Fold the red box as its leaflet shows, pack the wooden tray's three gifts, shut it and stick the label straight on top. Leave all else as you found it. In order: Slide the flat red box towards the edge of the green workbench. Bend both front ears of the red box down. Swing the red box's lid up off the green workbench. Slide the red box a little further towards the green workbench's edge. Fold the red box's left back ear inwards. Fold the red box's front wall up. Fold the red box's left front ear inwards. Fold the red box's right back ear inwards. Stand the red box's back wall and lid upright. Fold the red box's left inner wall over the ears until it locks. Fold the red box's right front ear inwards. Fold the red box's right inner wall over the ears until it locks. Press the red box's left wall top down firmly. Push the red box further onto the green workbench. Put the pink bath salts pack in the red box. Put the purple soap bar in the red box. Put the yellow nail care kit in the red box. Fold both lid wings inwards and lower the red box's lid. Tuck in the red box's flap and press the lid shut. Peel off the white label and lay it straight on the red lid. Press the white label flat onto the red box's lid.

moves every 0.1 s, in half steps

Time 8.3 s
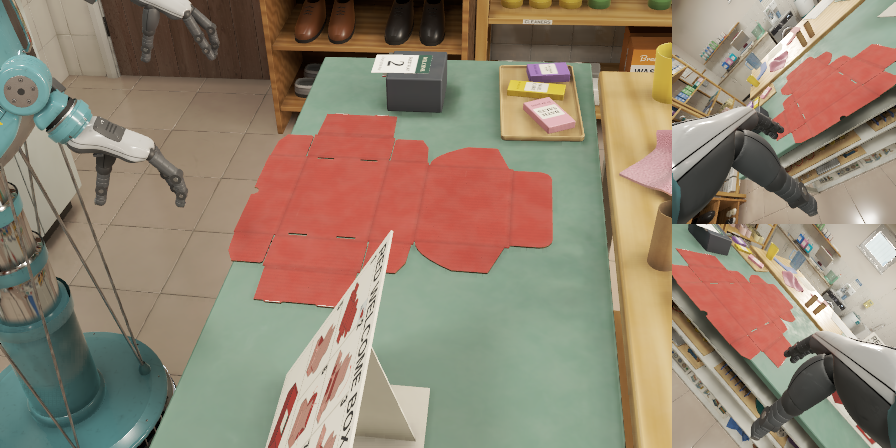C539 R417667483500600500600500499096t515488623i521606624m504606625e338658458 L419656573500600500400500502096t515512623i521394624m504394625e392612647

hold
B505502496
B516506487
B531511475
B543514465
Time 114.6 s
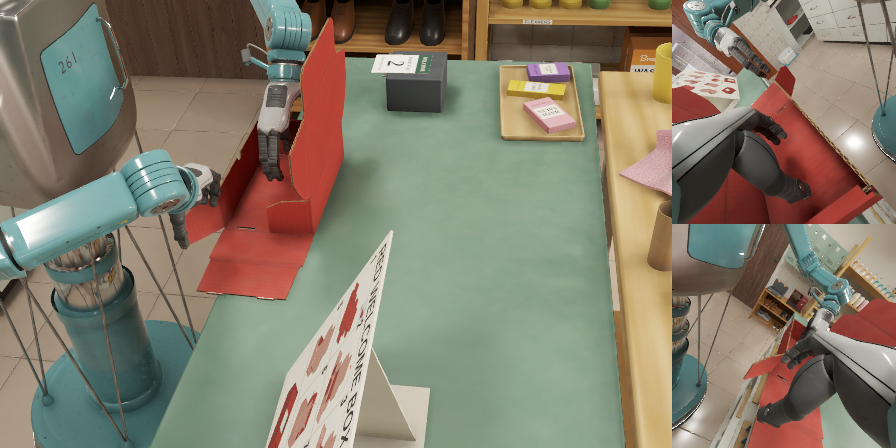C539 R431686494494598521524481595073t515503624i521591625m505590625e366653436 L460698548503600502521497598073t515497624i521409625m504409625e442642636

R449484531507440472500 L499532506499498498500
R452506529498448474500 L501534504
R461540525486462481500 L500536503
R476560518479480488500 L498530501
R494558509479496498500 L500530503
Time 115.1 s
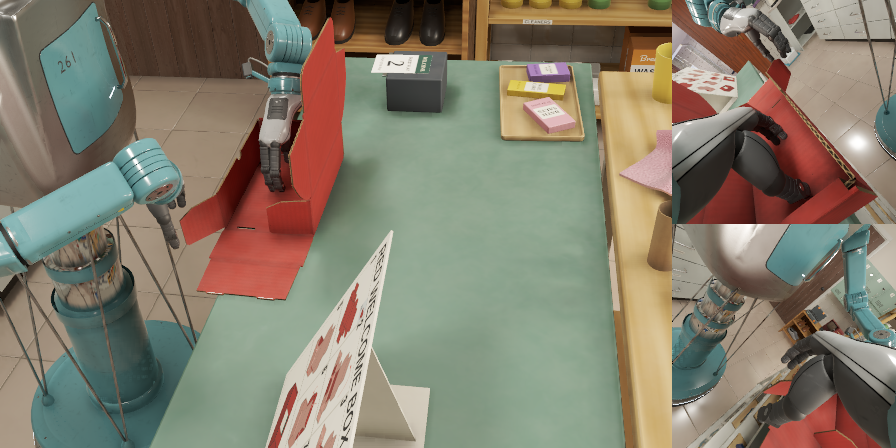C539 R421694500504599511487489599073t515503624i521591625m505590625e365655437 L460704548504600499520500598072t515497624i521411625m504410625e440645636

R506540501484504502500 L500532503
R508518497 L499532506
L499532506
Li499497500
R503500500 Li499496500
R503500498500502500500 Lm500499501
R505498484496508498500 Lt500498500
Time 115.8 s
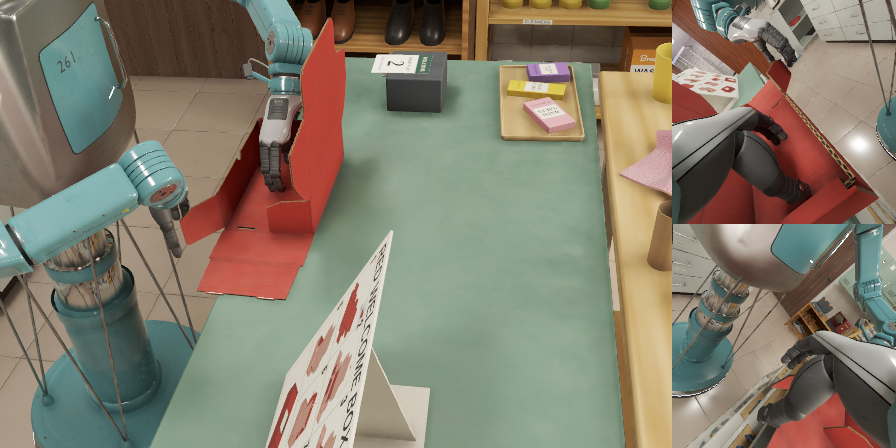C539 R422697500504600506489494599073t515503624i521591625m505590625e366657438 L460704548504600499521501598073t515498624i521411625m504410625e440646636

R507496467492516496500 Li499495501m500498501
R518496451491534492500
R533498445492552489500 Li499494500
R547508459504560489500
R558520481517560492500m499500500
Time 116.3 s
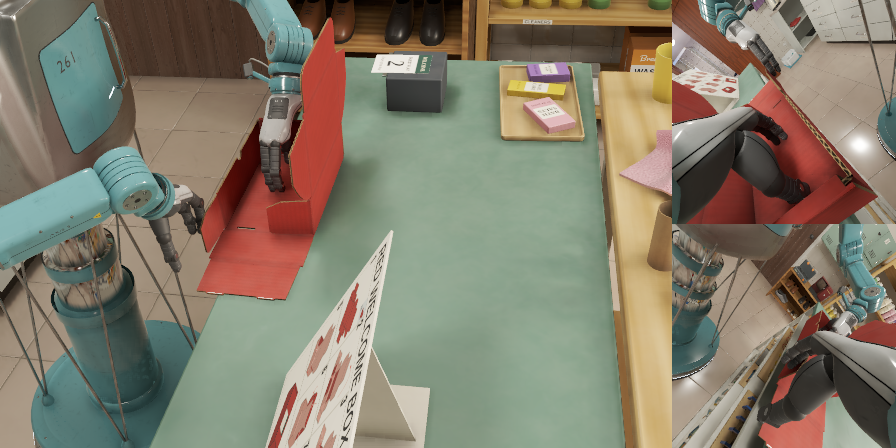C539 R428697489511599499524498597073t515503624i521591625m505591625e357652434 L460704548504600498521501598072t515497624i521411626m504409626e440646637

R568520507526558501500
R573514530530550507500 Li499493499
R572512549526532515500
R563510563519514526500
R534508582505504534500
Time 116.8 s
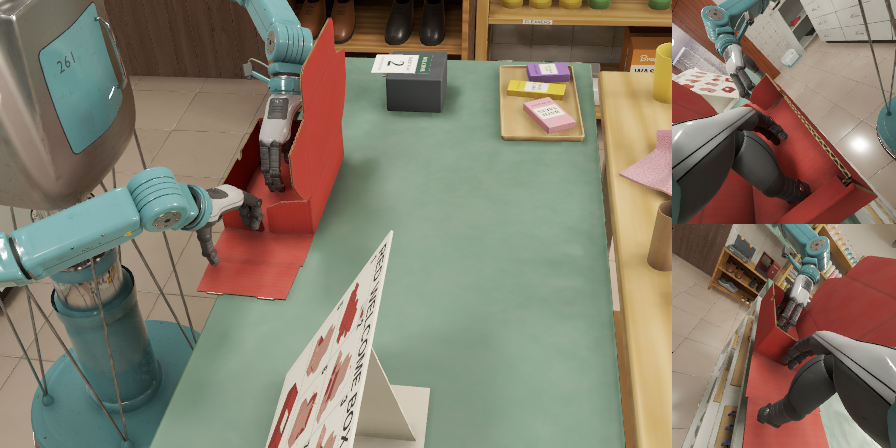C539 R445701499503598517558484580073t515502624i521590625m504590625e366663443 L460704548504600498521501598073t515497624i521411625m504409625e440646637

R500508596491500534500 Li499492499
R467504585481500527500
R453498558479498516500i501501500 Lt500498501
R490500507497500502500
R538504461516502491500
